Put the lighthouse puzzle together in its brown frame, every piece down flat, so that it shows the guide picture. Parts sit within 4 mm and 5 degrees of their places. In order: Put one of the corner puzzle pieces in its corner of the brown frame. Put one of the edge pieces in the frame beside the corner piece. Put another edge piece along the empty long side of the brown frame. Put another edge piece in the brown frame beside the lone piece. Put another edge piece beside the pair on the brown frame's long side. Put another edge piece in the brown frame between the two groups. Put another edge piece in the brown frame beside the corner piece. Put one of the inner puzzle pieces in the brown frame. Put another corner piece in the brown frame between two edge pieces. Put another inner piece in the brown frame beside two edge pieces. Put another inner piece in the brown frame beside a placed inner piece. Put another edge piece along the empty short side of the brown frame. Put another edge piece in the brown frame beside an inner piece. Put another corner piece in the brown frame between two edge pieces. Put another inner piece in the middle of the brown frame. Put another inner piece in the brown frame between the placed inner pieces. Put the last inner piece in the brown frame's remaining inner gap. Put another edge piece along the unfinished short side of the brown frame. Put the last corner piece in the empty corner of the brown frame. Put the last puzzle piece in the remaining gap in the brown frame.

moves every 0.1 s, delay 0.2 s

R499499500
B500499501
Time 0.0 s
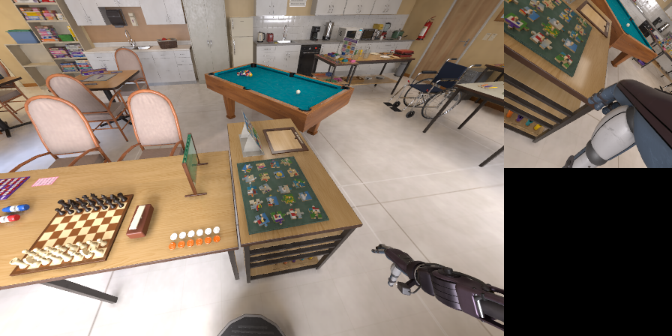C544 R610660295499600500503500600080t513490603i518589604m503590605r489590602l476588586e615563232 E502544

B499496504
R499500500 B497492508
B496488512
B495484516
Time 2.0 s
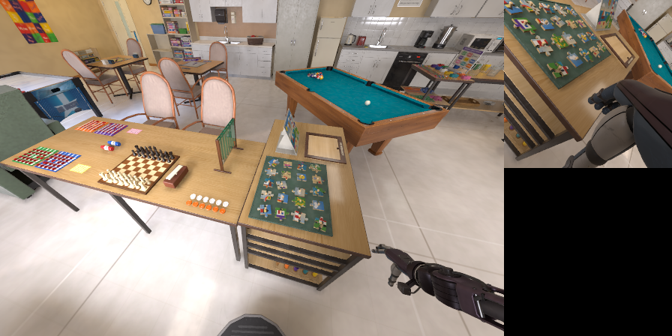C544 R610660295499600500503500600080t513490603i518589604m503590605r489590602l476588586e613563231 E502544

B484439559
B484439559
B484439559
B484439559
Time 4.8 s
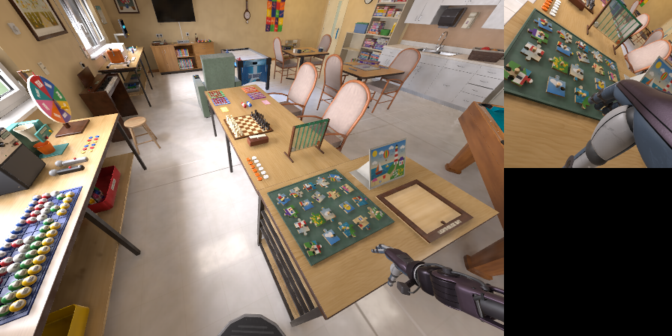C544 R609660295499600500503500600080t513490603i518589604m503590605r489590602l476588586e615563232 E502544

B494490511
B491485516
B488481521
B485477526
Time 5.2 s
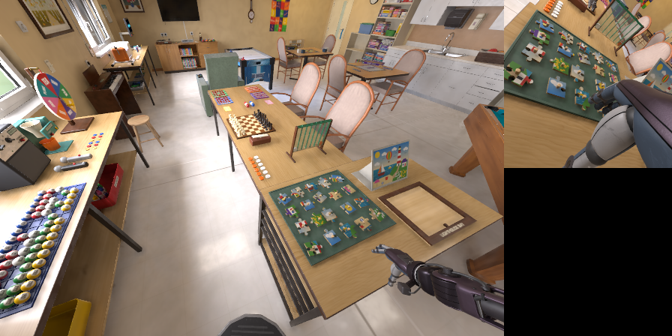C544 R610660295500600500503500600080t513490603i518589604m503590605r489590602l476588586e616563232 E502544

B483473530
B481468535
B479464539
B478461543
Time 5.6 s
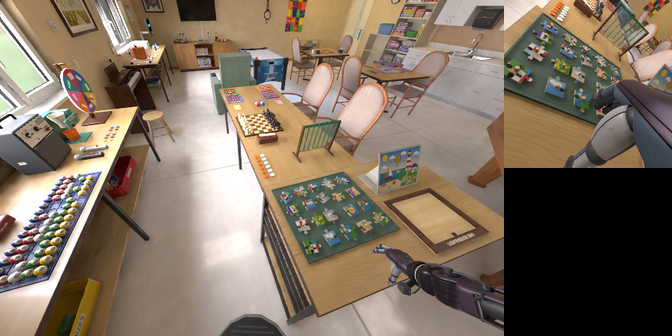C544 R610660295499600500503500600080t513490603i518589604m503590605r489590602l476588586e615563232 E502544

B475457547
B473454550
B472451553
B471449556
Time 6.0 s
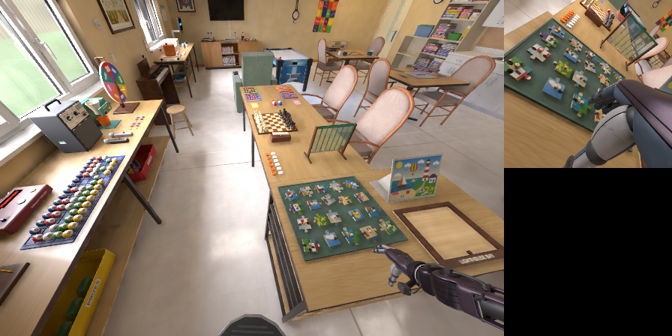C544 R610660295499600500503500600080t513490603i518589604m503590605r489590602l476588586e614563231 E502544

B469446559
B468444561
B467442563
B467441564
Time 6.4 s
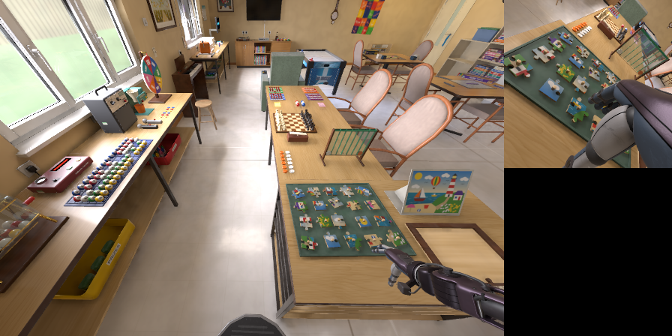C544 R610660295499600500503500600080t513490603i518589604m503590605r489590602l476588586e613563232 E502544

B467440565
B465438567
B466439566
B466439566
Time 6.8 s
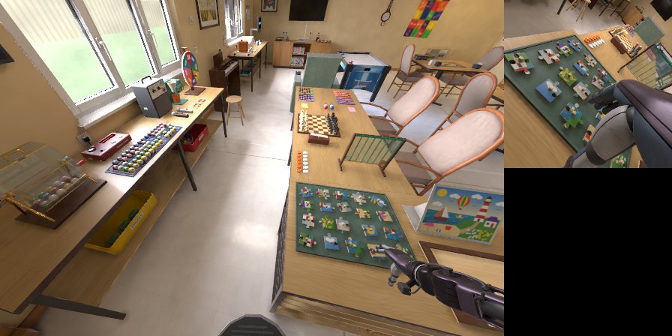C544 R610660295499600500503500600080t513490603i518589604m503590605r489590602l476588586e613563232 E502544

B466439566
B466440565
B466440566
B467442563
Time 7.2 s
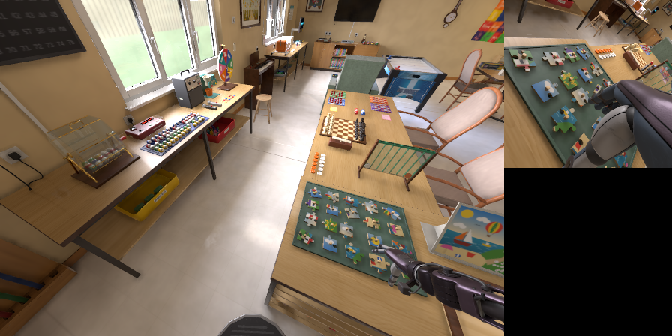C544 R610660295499600500503500600080t513490603i518589604m503590605r489590602l476588586e613563232 E502544

B468443561
B469445560
B470448557
B471450555
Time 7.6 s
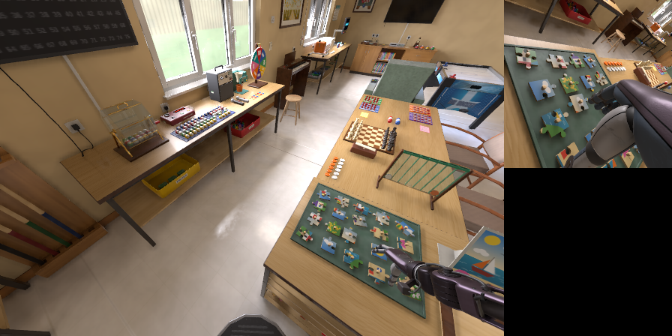C544 R610660295499600500503500600080t513490603i518589604m503590605r489590602l476588586e613563232 E502544

B473453551
B475457547
B476460544
B478463541
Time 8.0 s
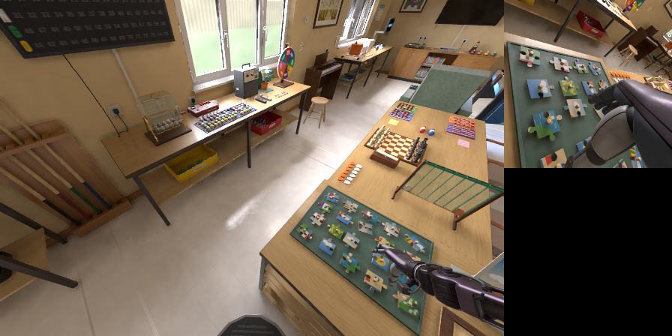C544 R609660295499600500503500600080t513490603i518589604m503590605r489590602l476588586e613563232 E502544

B480466537
B482471532
B485476527
B487479523
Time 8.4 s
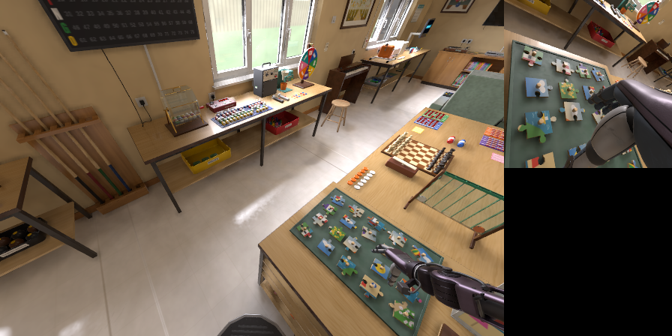C544 R609660295499600500503500600080t513490603i518589604m503590605r489590602l476588586e614563232 E502544

B490483518
B493488514
B495492509
hold
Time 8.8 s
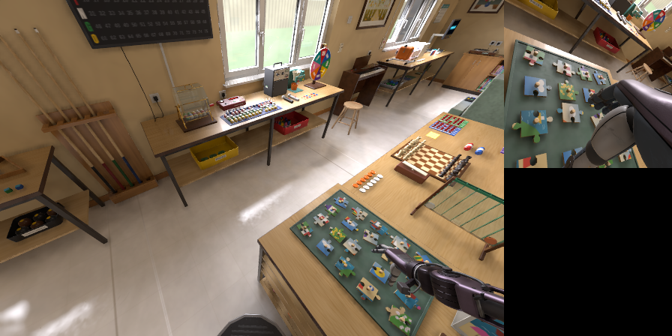C544 R609660295499600500503500600080t513490603i518589604m503590605r489590602l476588586e614563233 E502544

hold
hold
hold
hold
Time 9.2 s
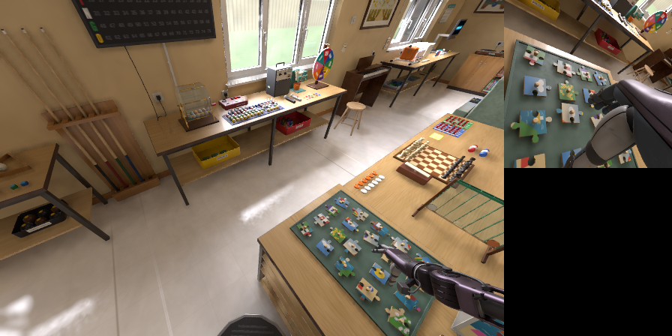C544 R609660295499600500503500600080t513490603i518589604m503590605r489590602l476588586e615563233 E502544

hold
hold
hold
E499500
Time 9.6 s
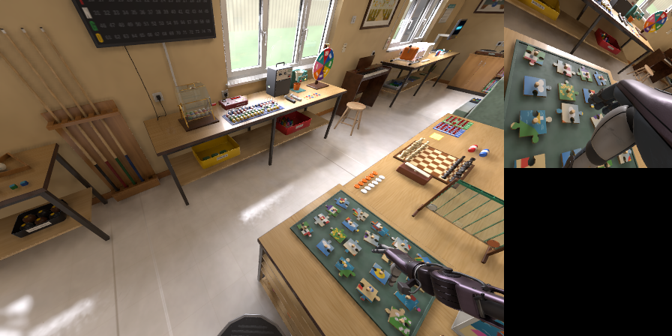C544 R610660295499600500503500600080t513490603i518589604m503590605r489590602l476588586e615563232 E502544

E486501
E460503
E426505
E395507
E371508
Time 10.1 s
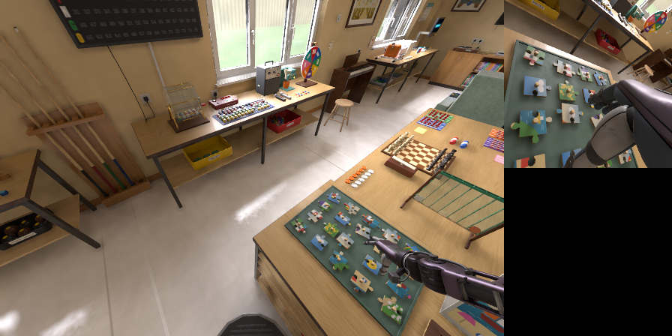C544 R603660305499600500494500600080t513490603i518589604m503590605r489590602l476588586e615563243 E497544

E358509
E359509
E374509
E401507
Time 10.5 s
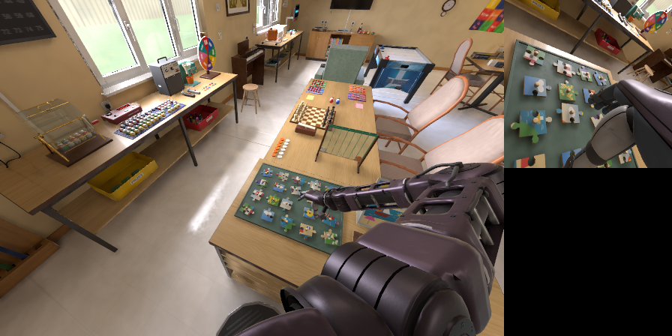C546 R548659348499600500443500582080t513490603i518589604m503590605r489590602l476588586e590562302 E465546

E436504
hold
hold
hold
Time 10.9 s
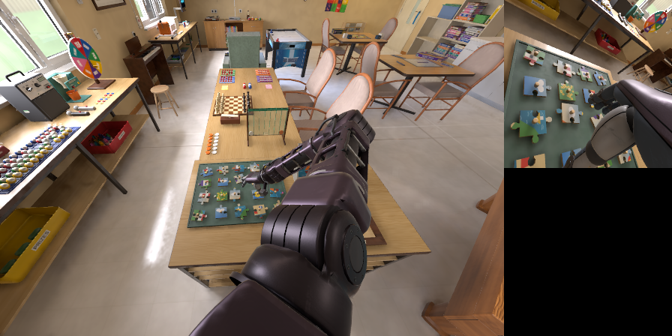C548 R496659358500600499415500552080t513490603i518589604m503590605r489590602l476588586e553561333 E441548

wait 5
Ri501500500r500489501l500497502
Rm501500500r500467495l501480506
Ri502500500m502500500r501449473l505453495
Rr502458459l506449470
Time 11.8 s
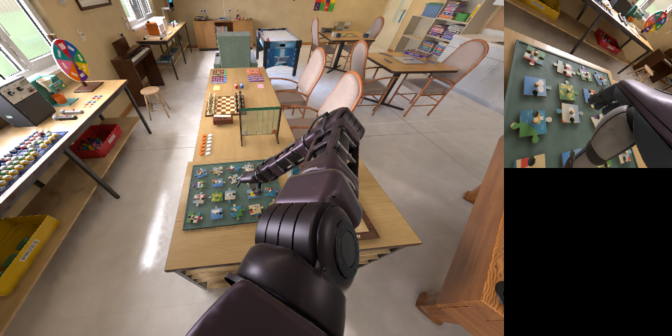C548 R493659358500600499413500550080t513490603i518589604m503590605r489587603l476587586e551561334 E440548

Rr502480461l504469461
Rr501495482l501493471
Rl500500490
Rr500500498l501500498
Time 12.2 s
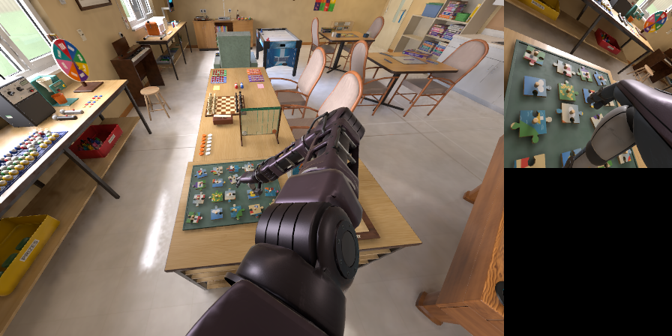C548 R493659358500600499413500550080t513490603i520589604m505590605r491534564l482532563e551561334 E440548

Rr500501496l500500498
R498498501r500501497
R496497503501500500500
R494495505502500500500
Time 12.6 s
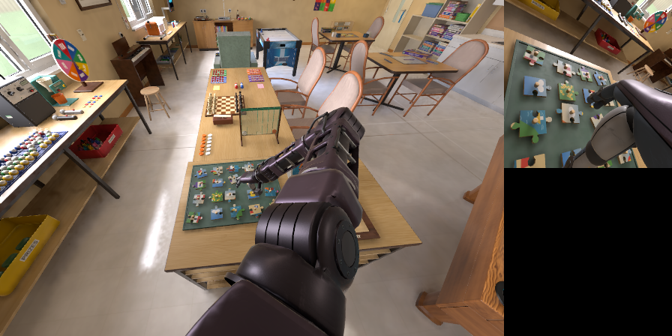C548 R493659358500600499413500550080t513489603i520589604m505590605r492534556l482532551e551561334 E440548

R493493507503501501500
R492490509504501501500
R491489512505501501500
R489486514505502500500
